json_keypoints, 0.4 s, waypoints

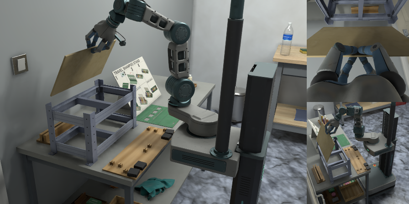R 602 64 467, 65 1 -76, 54 70 47, 10, tips 0 -14 155, 14 0 155, 0 15 156, -16 0 156. Base. Camera -262 1274 791, 38 -84 -38, -91 -42 1
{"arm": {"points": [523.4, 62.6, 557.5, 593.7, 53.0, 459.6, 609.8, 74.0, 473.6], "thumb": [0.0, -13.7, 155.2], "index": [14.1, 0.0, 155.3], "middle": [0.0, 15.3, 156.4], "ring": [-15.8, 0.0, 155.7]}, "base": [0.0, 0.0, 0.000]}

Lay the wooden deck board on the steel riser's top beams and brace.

{"arm": {"points": [509.6, 80.8, 545.1, 582.5, 74.7, 449.4, 593.5, 89.1, 459.1], "thumb": [0.0, 4.4, 143.8], "index": [-13.9, 0.0, 135.9], "middle": [0.0, -15.8, 134.0], "ring": [14.1, 0.0, 134.6]}}
